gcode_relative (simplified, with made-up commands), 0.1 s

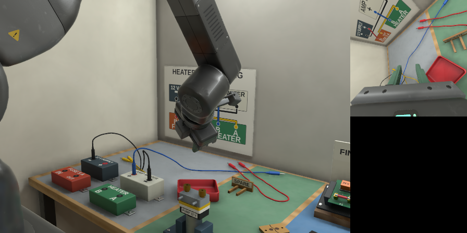R 603 84 126, 56 53 -64, -10 -72 -69, 38. Base. Camera -28 -394 347, 75 63 -20, 64 -77 0

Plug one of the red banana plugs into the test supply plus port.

G91 G1 X9.5 Y-1.4 Z-0.1 A2.7 B2.2 C-2.7 S37.6
